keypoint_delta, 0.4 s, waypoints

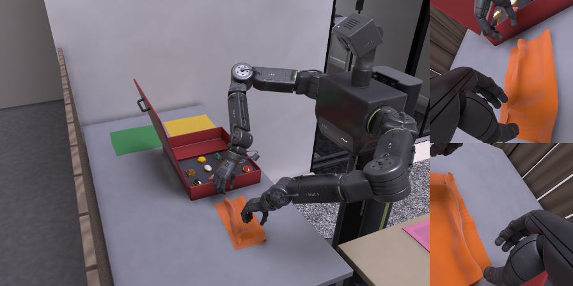R 31 865 1123, 0 100 0, -66 -1 -75, 31, tips 13 17 104, 18 61 106, 3 61 105, -11 61 102, -23 63 91. L 125 860 944, 0 100 0, 80 0 -60, 31, tips 13 -18 104, 18 -61 105, 4 -61 105, -11 -61 102, -23 -63 92. Base. Camera 951, -1 51 86, 100 2 0

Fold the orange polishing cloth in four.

R488499487476500507524500492t500501500i500501500m500500500r500500500l500500500 L519507524486500493516500509t500500500i500500500m500500500r500500500l500500500 B500500500
